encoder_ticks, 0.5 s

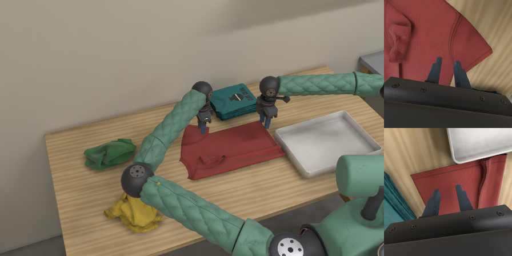R joints 104 33 -98 102 100 -87 -22, 764 -57 84, 0 0 -100, -100 0 0, 34. L joints 98 43 -91 95 96 -93 -40, 834 219 84, 0 0 -100, 100 -3 0, 27. Torso joints 463. Base. Camera -450 739 1389, 68 -25 -68, -35 -94 -1
3229,2424,928,3210,3191,1064,1794,34,3158,2540,1010,3127,3136,989,1592,27,463,0,0,2048

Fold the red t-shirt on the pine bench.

3209,2390,918,3111,3180,1072,1730,27,3141,2485,1002,3003,3118,1000,1344,27,464,0,0,2048
